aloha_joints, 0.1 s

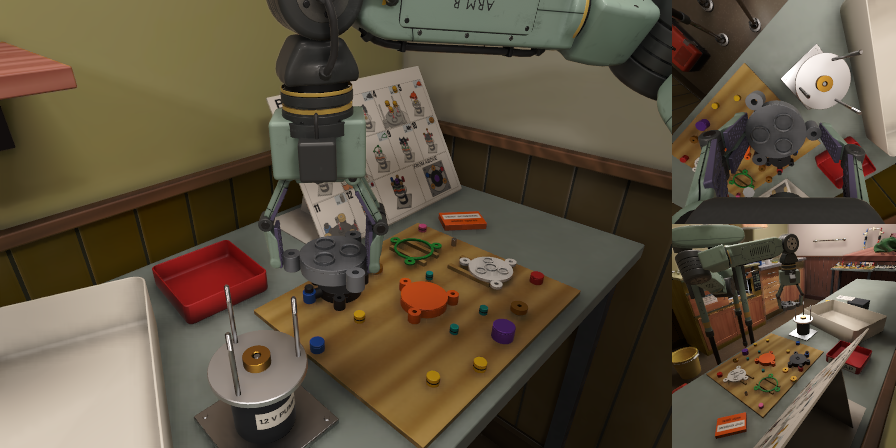R joints 30 112 -74 110 -64 96 106, 591 218 980, 0 0 -100, 36 93 0, 87. Torso joints 610. Base. Camera 200 349 1237, 83 -31 -47, -36 -93 -2
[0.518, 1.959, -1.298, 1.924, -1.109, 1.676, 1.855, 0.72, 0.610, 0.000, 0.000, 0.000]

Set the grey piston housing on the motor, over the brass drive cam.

[0.391, 1.980, -1.327, 1.844, -1.107, 1.679, 2.363, 0.64, 0.611, 0.000, 0.000, 0.000]
